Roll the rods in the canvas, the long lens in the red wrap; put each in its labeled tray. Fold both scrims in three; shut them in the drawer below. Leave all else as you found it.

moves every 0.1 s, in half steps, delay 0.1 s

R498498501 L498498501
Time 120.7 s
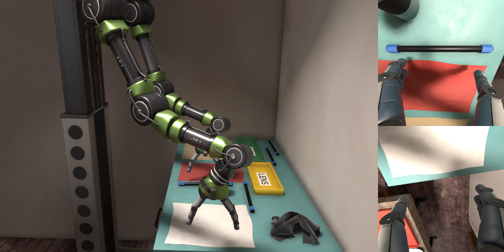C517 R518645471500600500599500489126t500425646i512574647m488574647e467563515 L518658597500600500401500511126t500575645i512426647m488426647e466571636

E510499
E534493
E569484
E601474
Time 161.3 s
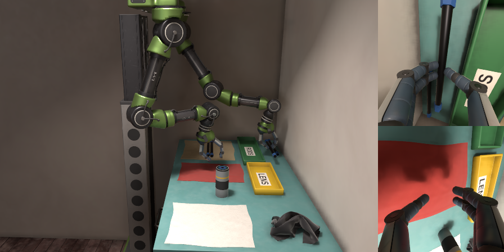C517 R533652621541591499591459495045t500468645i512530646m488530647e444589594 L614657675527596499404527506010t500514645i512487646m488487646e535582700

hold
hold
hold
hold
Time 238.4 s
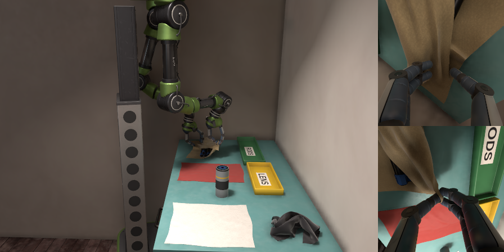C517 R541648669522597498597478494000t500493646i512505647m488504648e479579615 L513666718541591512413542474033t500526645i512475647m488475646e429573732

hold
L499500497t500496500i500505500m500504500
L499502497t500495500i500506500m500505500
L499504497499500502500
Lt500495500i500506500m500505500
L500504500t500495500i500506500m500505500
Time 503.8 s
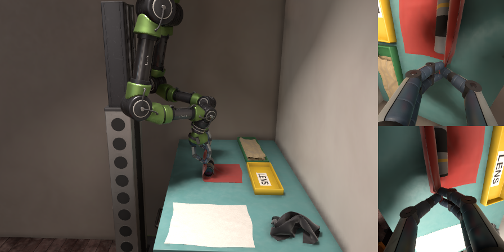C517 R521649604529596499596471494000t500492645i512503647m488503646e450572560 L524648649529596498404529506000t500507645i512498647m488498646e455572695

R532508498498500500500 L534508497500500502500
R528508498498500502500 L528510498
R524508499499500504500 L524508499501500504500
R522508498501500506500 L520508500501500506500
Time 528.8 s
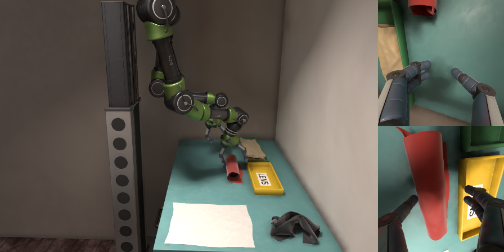C517 R559658625526596498596474494090t500446646i512553647m488553647e490572584 L541650679524597499403524505039t500529645i512473647m488472647e460574683

R514488499
R516488497
R516488497
R516488499
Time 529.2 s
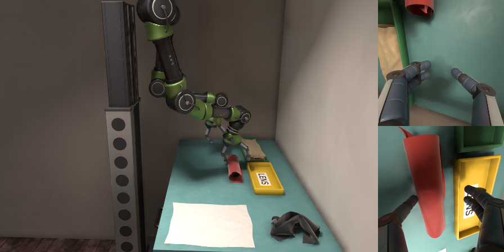C517 R562656624526596498596474494090t500446646i512553647m488553647e492571584 L541650679524597499403524505039t500529645i512473647m488472647e460574683

R514490499
R514490499
R514490497
R516490497
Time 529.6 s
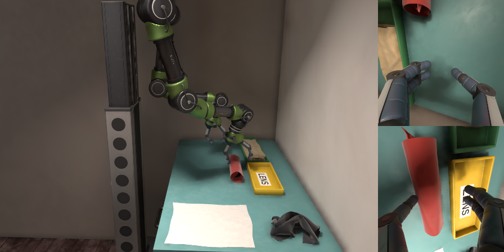C517 R564654624526596498596474494090t500446646i512553647m488553647e494571585 L541650679524597499403524505039t500529645i512473647m488472647e460574683

R516492499
R518492498
R516492499
R516492499
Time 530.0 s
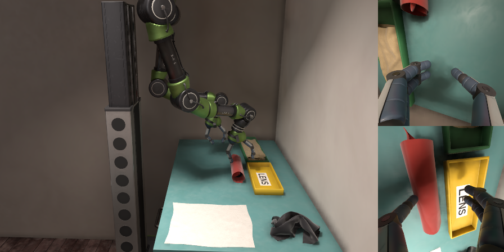C517 R567653624526596498596474494090t500446646i512553647m488553647e496570586 L541650679524597499403524505039t500529645i512473647m488472647e460574683

R516492499
R518492498
R518494496
R518494496
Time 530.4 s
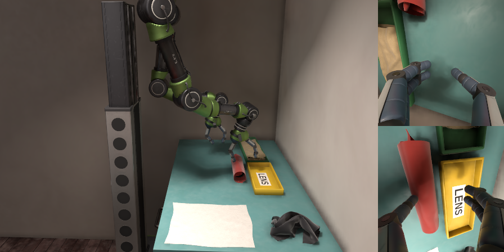C517 R571652624526596498596474494090t500446646i512553647m488553647e499569587 L541650679524597499403524505039t500529645i512473647m488472647e460574683

R518494498
R518494498
R516496499
R514496497
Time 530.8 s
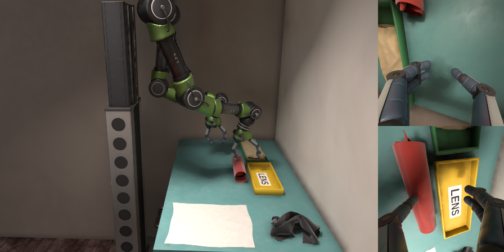C517 R574652624526596498596474494090t500446646i512553647m488553647e502568587 L541650679524597499403524505039t500529645i512473647m488472647e460574683

R510496498
hold
hold
hold
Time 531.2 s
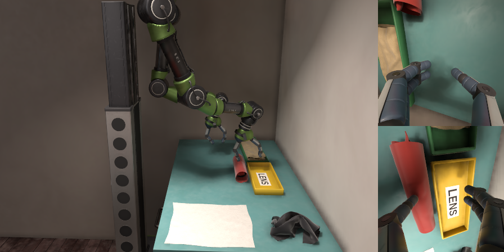C517 R575651624526596498596474494090t500446646i512553647m488553647e503567588 L541650679524597499403524505039t500529645i512473647m488472647e460574683

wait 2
R494500499t500505500i500495500m500495500
R486500501502500498500
R476498501t500505500
R467498500501500496500
R464500501501500494500t500510500i500492500m500492500
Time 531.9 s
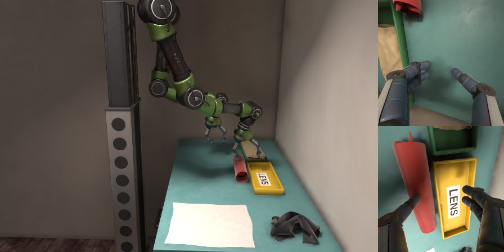C517 R573651624527596499596473494081t500451645i512549647m488549647e499569587 L541650679524597499403524505039t500529645i512473647m488472647e460574683

R464504501499500494500t500504500i500497500m500497500
R465512501498500492500t500511500i500491500m500491500
R468518502498500492500t500496500i500502500m500502500
R472526502500500492500
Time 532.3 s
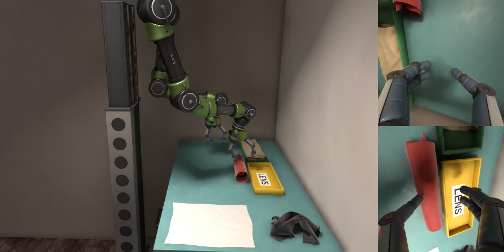C517 R567652624531595498595469494066t500459646i512542647m488542647e493571584 L541650679524597499403524505039t500529645i512473647m488472647e460574683

R478528502501500494500
R484530501501500494500
R488530500
R492532500
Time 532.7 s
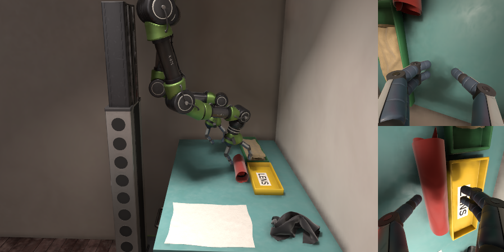C517 R564657625535594498594465494076t500453646i512546647m488546647e490572584 L541650679524597499403524505039t500529645i512473647m488472647e460574683

R494530499500500498500
R498526498
R500522498
R500516498
